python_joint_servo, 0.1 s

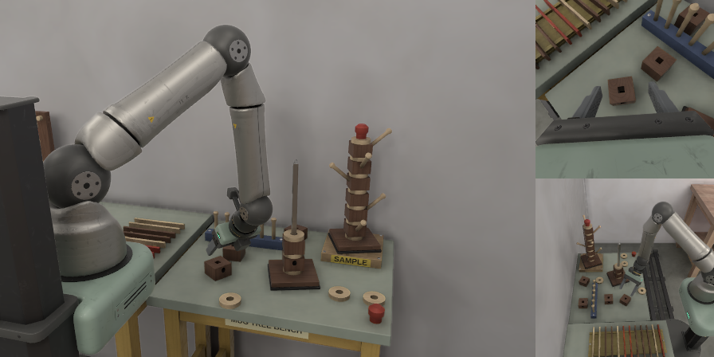R joints 36 52 -3 124 88 46 6, 438 -125 812, 45 53 -72, 77 -64 0, 75. Torso joints 574. Base. Camera -635 -524 1391, 92 24 -32, 25 -97 1
arm.servo_j([0.635, 0.905, -0.053, 2.166, 1.533, 0.806, 0.100])
arm.gripper.move(0.075)
torso.move(0.574)
base.move(0.000, 0.000, 0.000)

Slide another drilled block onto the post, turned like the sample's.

arm.servo_j([0.610, 0.958, -0.032, 2.140, 1.546, 0.791, 0.062])
